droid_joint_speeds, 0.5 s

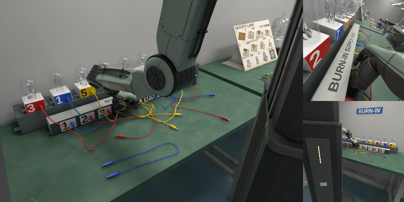R joints 21 6 71 -41 -79 123, 443 -296 24, 22 -19 -96, -64 -77 0, 12, tips 22 34 129, 23 78 131, 8 52 88, -13 49 79. Torso joints 836. Base. Camera 9 427 554, 34 -79 -51, -92 -39 0

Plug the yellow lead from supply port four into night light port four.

[-0.02, -0.14, 0.28, 0.02, -0.12, -0.08, 0.90, 0.000, 0.000, 0.000, 0.000, 0.000, 0.000, 0.000, 0.000, 0.002, 0.000, 0.000, 0.000, 0.000, 0.000, 0.000, 0.000]
